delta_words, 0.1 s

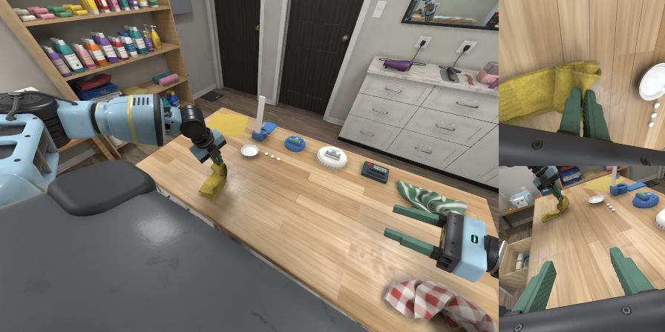R 330 375 179, -70 34 63, 68 2 74, 68. L -116 474 469, 21 96 20, 72 -29 62, 6. Base. Head 32 47. Camera 1392, 0 73 68, 100 0 0

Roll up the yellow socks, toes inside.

R right 0 L left 7 up 3 near 10 tipaway 3 ccw 6 tipright 3 close 1 B500500500 E500500
